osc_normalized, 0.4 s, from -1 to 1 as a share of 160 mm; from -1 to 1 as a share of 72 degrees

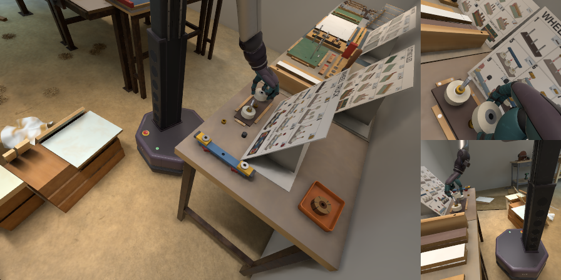R 461 102 903, 0 1 -100, 77 64 0, 49, tips 16 15 124, 24 79 125, 6 78 125, -11 42 56, -22 42 51. Base. Camera 790 -553 1412, -39 49 -78, 62 77 17

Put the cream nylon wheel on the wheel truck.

[-0.001, 0.002, -0.008, 0.000, 0.000, 0.000, 0.30, 0.000, 0.000, 0.000, 0.000, 0.000, 0.000, 0.002, 0.008, 0.006, 0.000, 0.000, 0.000, 0.000, 0.000, 0.000, 0.000, 0.000, 0.000]
